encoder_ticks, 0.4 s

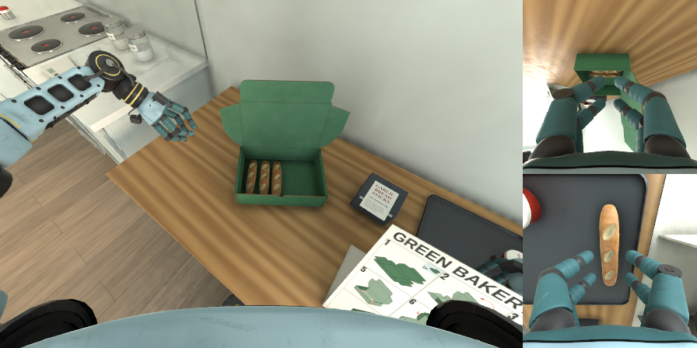R joints 59 120 -104 111 -89 46 24, 182 -561 64, 0 0 -100, -82 58 0, 42, tips 19 -29 131, 19 29 131, -19 29 131, -19 -29 131. L joints 81 48 -85 67 -57 76 10, 562 215 211, -3 -61 -79, 100 -4 0, 11, tips 19 14 131, 19 -14 131, -19 -14 131, -19 13 131. Torso joints 793. Base. Head 0 56. Camera 123 0 642, 56 0 -83, 0 -100 0
2721,3413,864,3307,1035,2575,2318,42,19,-29,131,19,29,131,-19,29,131,-19,-29,131,2966,2599,1077,2815,1395,2917,2164,11,19,14,131,19,-14,131,-19,-14,131,-19,13,131,793,0,0,2048,2050,2685

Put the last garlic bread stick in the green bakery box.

2726,3333,781,3248,1008,2492,2346,41,19,-27,131,19,27,131,-19,27,131,-19,-27,131,2965,2600,1077,2816,1395,2916,2164,11,19,14,131,19,-14,132,-19,-14,131,-19,14,131,794,0,0,2048,2050,2685
